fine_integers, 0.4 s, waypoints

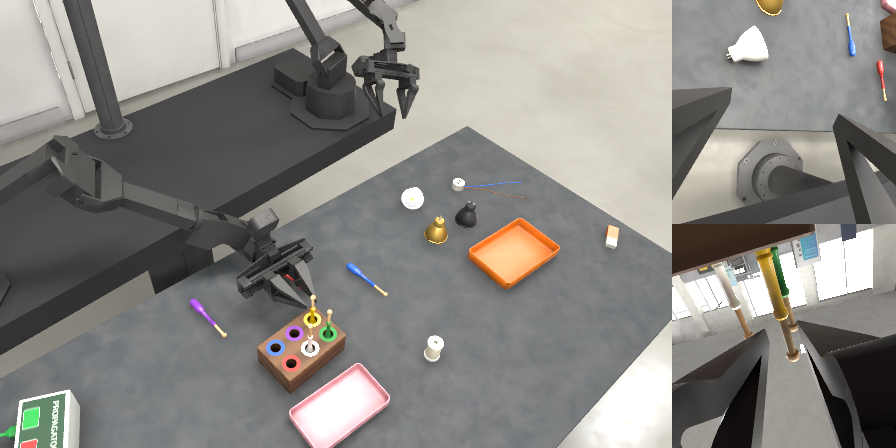R 512 -20 94, 100 -6 6, 6 100 0, 20. L 299 421 168, 55 -42 -72, -26 -91 34, 66. Camera 919 -405 855, -47 51 -72, 70 72 6
51151,-1969,9425,487,15144,-520,1956,29944,42053,16797,25743,-1926,8767,6600

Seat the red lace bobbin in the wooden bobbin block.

43695,-540,10808,-131,19222,714,1954,29934,42069,16779,25742,-1892,8766,6600
